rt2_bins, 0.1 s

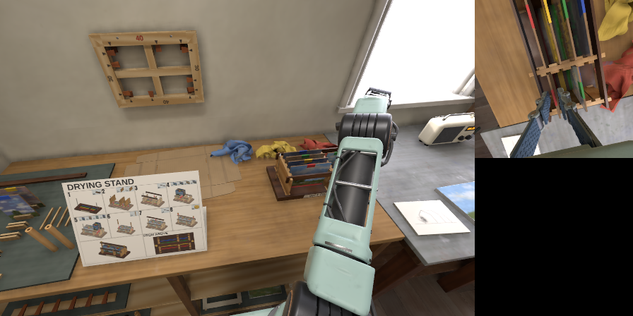R 569 -429 159, 1 1 -100, 100 0 1, 20. Base. Camera 3 123 746, 74 -11 -67, -15 -99 0

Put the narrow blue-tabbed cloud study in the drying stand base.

0 128 129 139 128 128 128 218 128 128 128
